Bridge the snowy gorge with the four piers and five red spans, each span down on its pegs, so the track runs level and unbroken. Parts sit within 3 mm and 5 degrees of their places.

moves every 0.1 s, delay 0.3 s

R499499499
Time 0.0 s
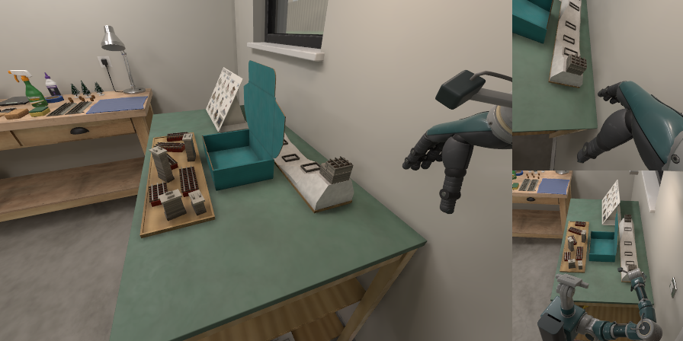C534 R574555320499600500515501599096t515488623i521606624m504606625r487607622l472604602e608510222 E508534

hold
Ri501500500r500489501l500498501
Ri502500500m501500500r500458494l502476507
Rm502500500r502437467l506446496
Rm502500500r503451448l507440468
Ri501500500l505464455
Rl501491466
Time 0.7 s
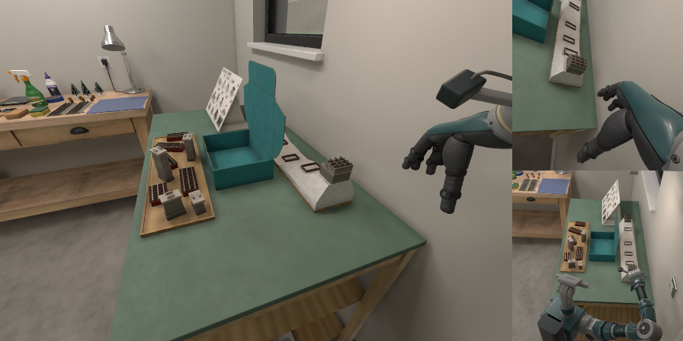C534 R574555320499600499515501599096t515488623i523605624m505606625r487574619l473587608e608510222 E508534

Rl500501485
Rr500501495
R498498499l500500497
R498493499e501495500
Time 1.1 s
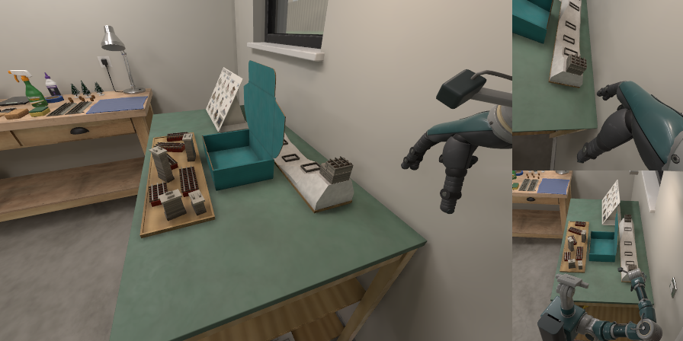C534 R574555320499600499515501599096t515488623i524605624m506606625r490539571l479538563e608510222 E508534

R499487499e501488500
R499481499e502483499
R499476499e501480499
R499473499e500479499
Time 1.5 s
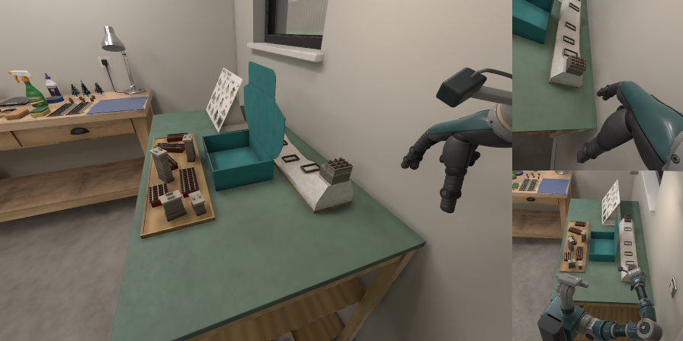C534 R574555320499600499515501599096t515488623i524605624m506606625r490540566l478539560e608510222 E508534

R498476499e501480500
R498477499e501480500
R499478500e501481500
R499480500e501482500
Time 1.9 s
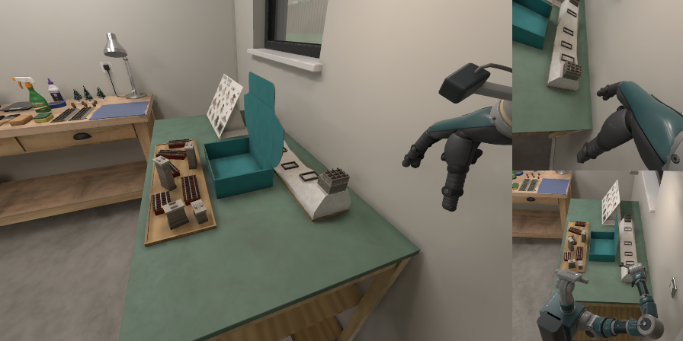C534 R574554320499600499514501599096t515488623i524605624m506606625r490540566l478539559e608510222 E508534

R499481499e502483499
R499480499e502482499
R499479499e502481499
R498478499e502481499
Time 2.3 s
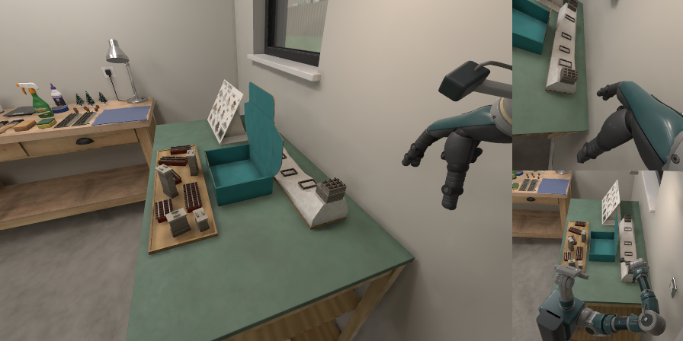C534 R574554321499600499514501599096t515488623i524605624m506606625r490540566l478539559e608510222 E508534

R498479499e501481499
R499480499e501482499
R499480499e502483499
R499481499e502483500
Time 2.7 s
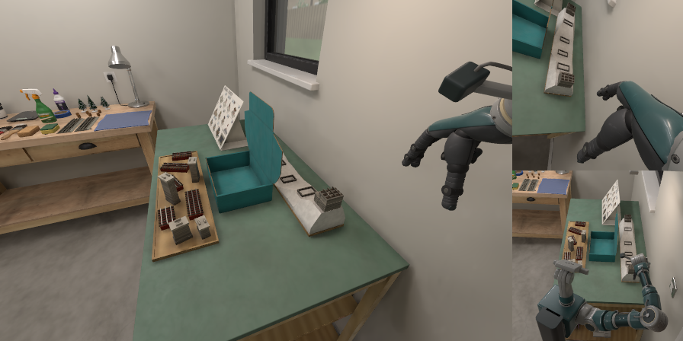C534 R574554320499600499514501599096t515488623i524605624m506606625r490540566l478539559e608510222 E508534

R498485499e503483500
R498492499e503489500
hold
hold
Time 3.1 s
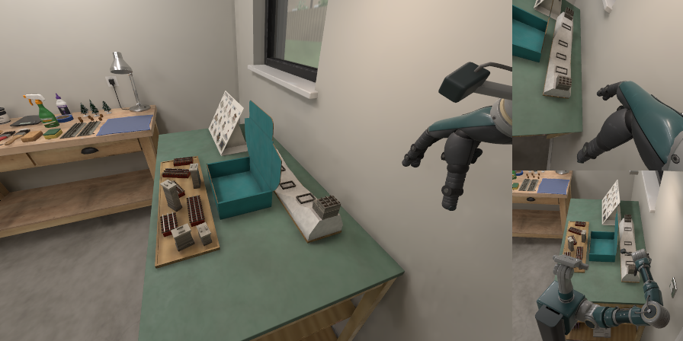C534 R574554321499600499515501599096t515488623i524605624m506606625r490540566l478539559e608510222 E508534

hold
hold
hold
B497504500
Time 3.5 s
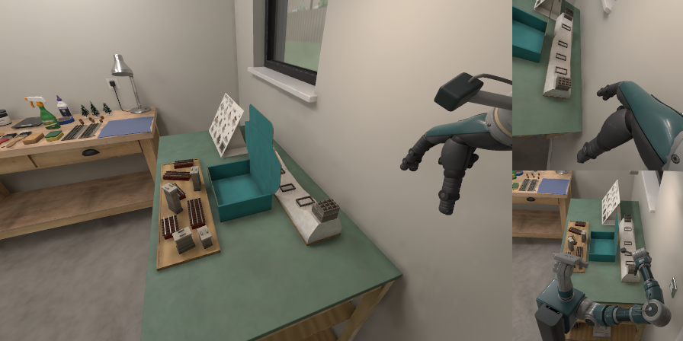C534 R574556320499600499515501599096t515488623i524605624m506606625r490540566l478539559e608510222 E508534

B492513500
R497498498 B485523499
B479532499
B474540499
B470547498
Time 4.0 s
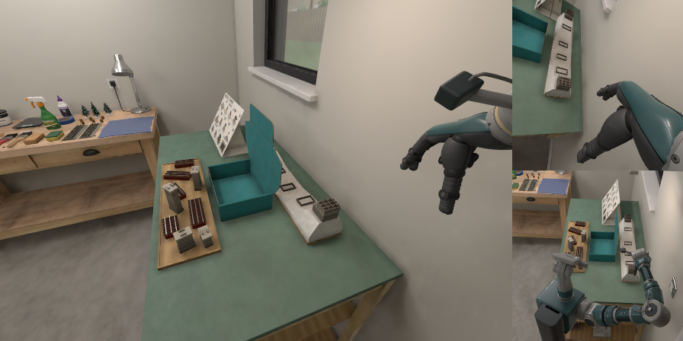C534 R573556320499600499515501599096t515488623i524605624m506606625r490540566l478539559e607509222 E508534

B467551498
B465554498
B464555499
B464555498
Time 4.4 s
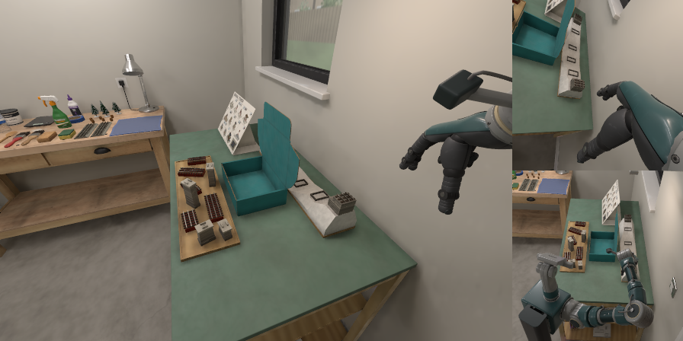C534 R573555320499600499514501599096t515488623i524605624m506606625r490540566l478539559e607509222 E508534

B466552498
B469548498
B473542499
B477535499
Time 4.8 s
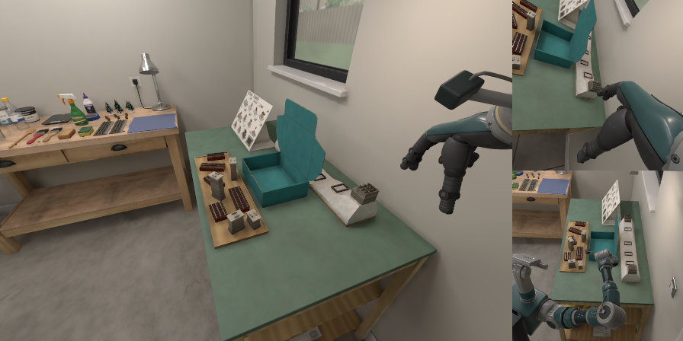C534 R574555320499600499515501599096t515488623i524605624m506606625r490540566l478539559e608509222 E508534

B482527499
B488518500
B494509500
B500506499
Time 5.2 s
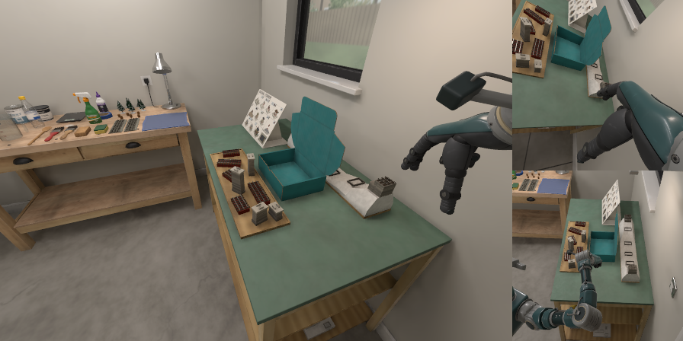C534 R575555321499600500515501599096t515488623i524605624m506606625r490540566l478539559e609510222 E508534

B505512497
B509523495
B512536493
B515546491
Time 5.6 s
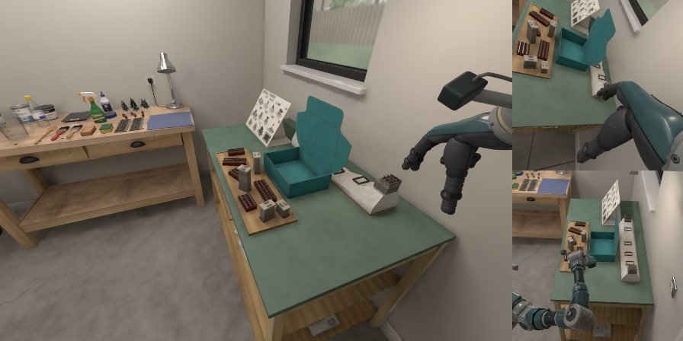C534 R575556321499600500515500599096t515488623i524605624m506606625r490540566l478539559e609510222 E508534

B518554489
B520558488
B521560487
B522560487
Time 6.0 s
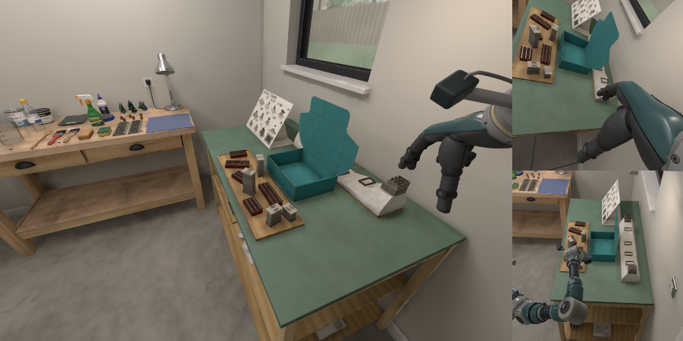C534 R573555321499600499514501599096t515488623i524605624m506606625r490540566l478539559e607509223 E508534

B521559487
B520556488
B518550490
B515542491
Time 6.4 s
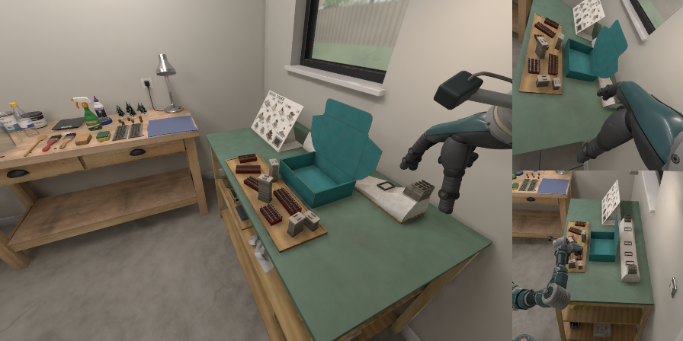C534 R574556321499600499515501599096t515488623i524605624m506606625r490540566l478539559e608509222 E508534

B511533493
B508523495
B504511498
B504503498
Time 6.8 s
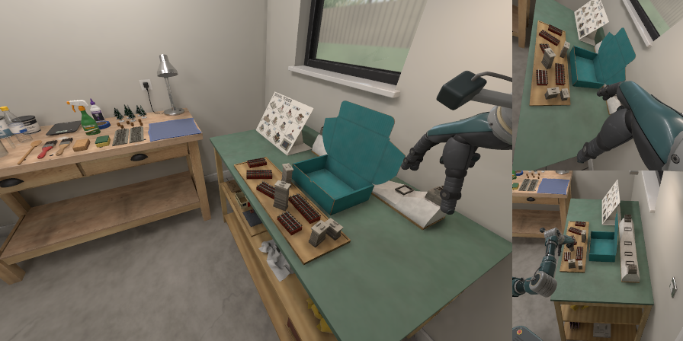C534 R574555320499600499515501599096t515488623i524605624m506606625r490540566l478539559e610510221 E508534

B509501496
B519505491
B529508487
B537511484
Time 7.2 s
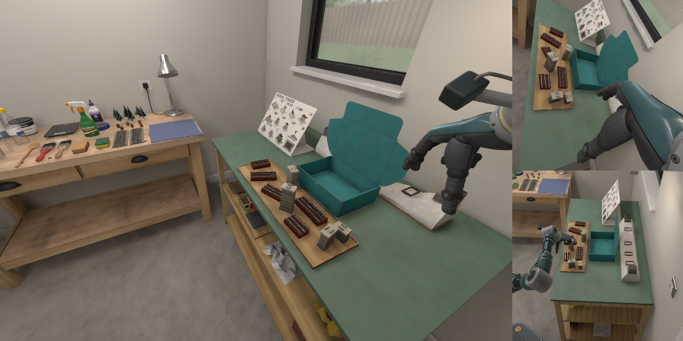C534 R575555320499600499515501599096t515488623i524605624m506606625r490540566l478539559e610510221 E508534

B544513482
B549514479
B552514477
B553514476
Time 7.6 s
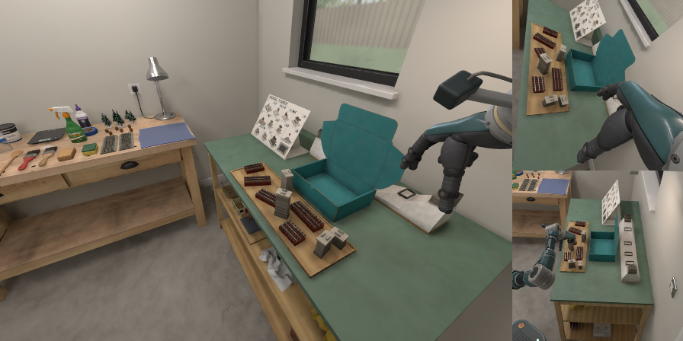C534 R574555321499600500514500599096t515488623i524605624m506606625r490540566l478539559e608509223 E508534

B553514476
B551514477
B547513479
B541511482
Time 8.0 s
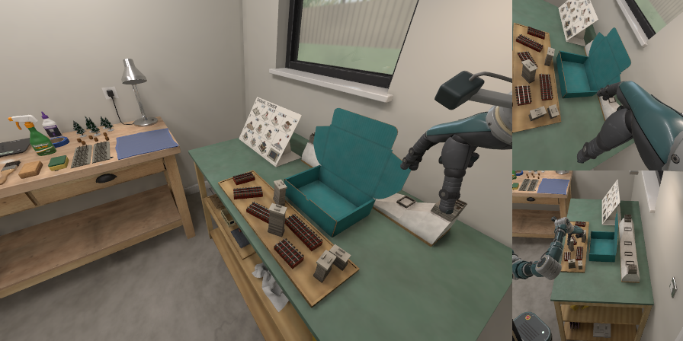C534 R574556321499600499515501599096t515488623i524605624m506606625r490540566l478539559e608510222 E508534

B534509485
B527507488
B518505492
B509503496
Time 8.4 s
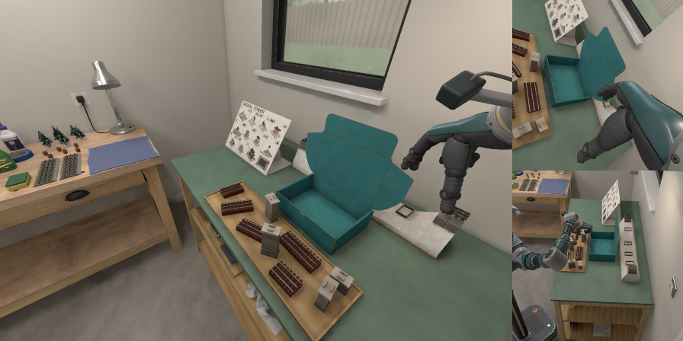C534 R574556320499600499515501599096t515488623i524605624m506606625r490540566l478539559e609510221 E508534

hold
hold
hold
hold
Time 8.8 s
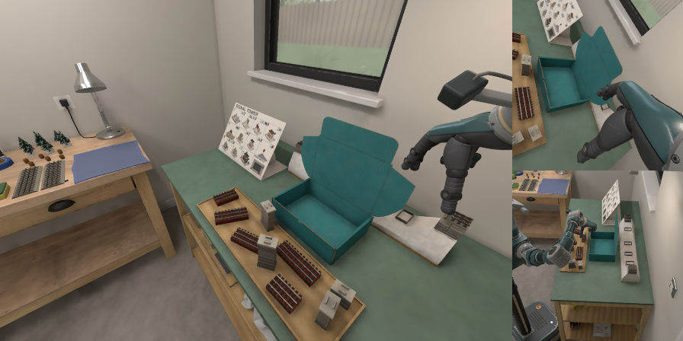C534 R574556320499600499515501599096t515488623i524605624m506606625r490540566l478539559e609510221 E508534

hold
hold
hold
hold
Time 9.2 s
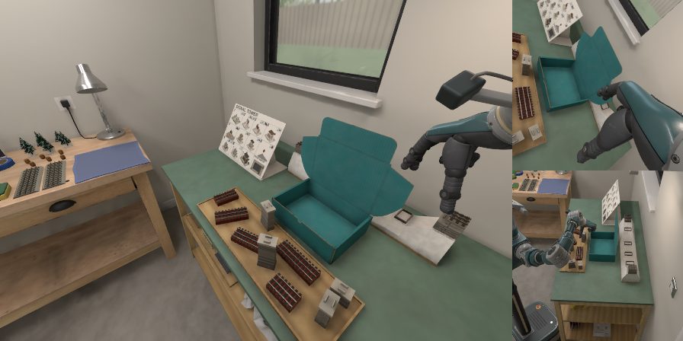C534 R574555320499600500515501599096t515488623i524605624m506606625r490540566l478539559e608510222 E508534

E496501
E478505
E447512
E412521
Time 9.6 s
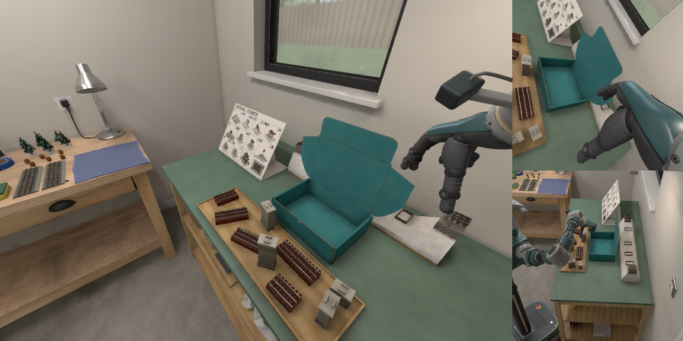C534 R574555320499600499514501599096t515488623i524605624m506606625r490540566l478539559e608510222 E508534

E384527
E370531
E372530
E390526
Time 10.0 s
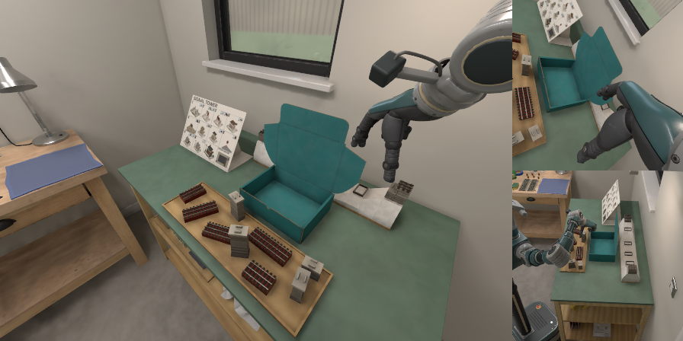C538 R549554336499600499490501600096t515488623i524605624m506606625r490540566l478539559e606508249 E494537

E421518
hold
hold
hold
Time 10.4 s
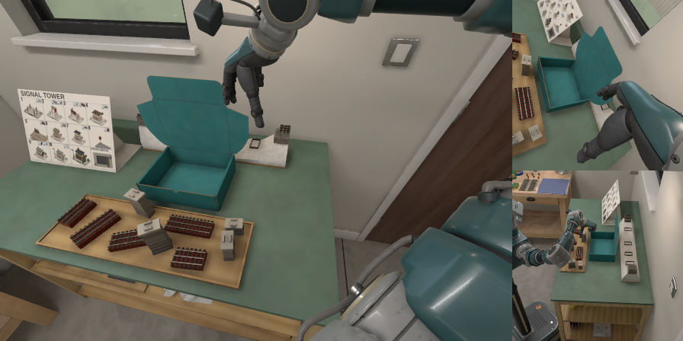C545 R488551347500600499441501581096t515488623i524605624m506606625r490540566l478539559e581505301 E464545

hold
hold
hold
hold
hold
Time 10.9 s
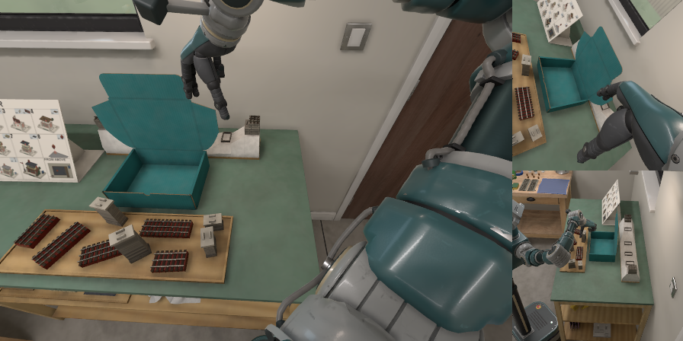C546 R475551346500600499433501574096t515488623i524605624m506606625r490540566l478539559e573505309 E458546

R501499500
R504500502
R507500505501501501500e507505498
R510500508501502502500e510505496
R513500510501503502500e512508497
R516501513501503502500e514511497
R519503515501503502500e515513497
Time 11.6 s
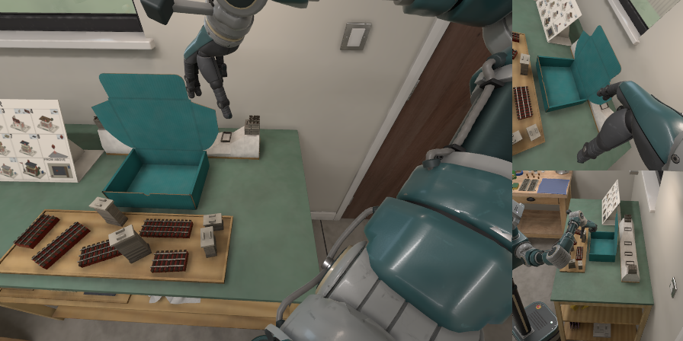C546 R477551347499600499433500575096t515488623i524605624m506606625r490540566l478539559e574506309 E458546

R520505516501503503500e517515496
R522507516500503503500e517517496
R523509517500503503500e518520497
R523511517501503503500e518522497
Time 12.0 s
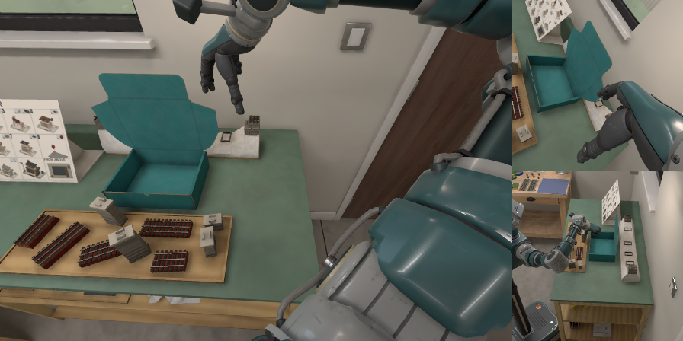C546 R484552353496600501437497577096t515488623i524605624m506606625r490540566l478539559e580510307 E458546

R522515517500502503500e517524498
R521518516500501503500e516527499
R518522515500500504500e515529500
R514525513500499504500e512530502
